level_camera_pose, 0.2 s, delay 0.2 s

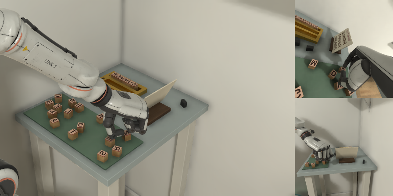R -18 745 909, 6 100 3, 89 -7 46, 3, tips 24 48 154, 26 83 157, 9 61 99, -14 57 89, -30 57 80. Camera 769, 3 55 83, 100 -6 0
R496686477506600503589493546003t500500500i500500500m500500500r500500500l500500500

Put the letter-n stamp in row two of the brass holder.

R496684477506600503589493546000t501505498i500496498m500500494r500501495l500501496
